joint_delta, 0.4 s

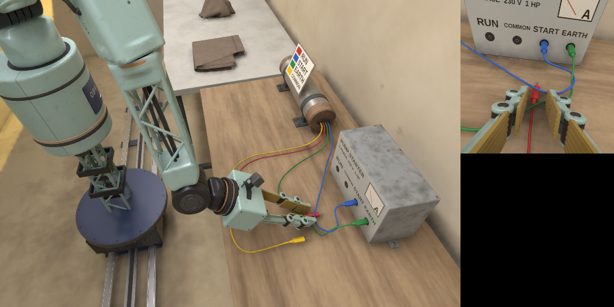R joints 52 69 102 124 51 9, 764 -592 28, 83 -2 -56, -2 -100 0, 32. Torso joints 277. Camera 553 -990 740, 5 68 -73, 99 -15 -8

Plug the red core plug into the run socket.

R494501495507496501500
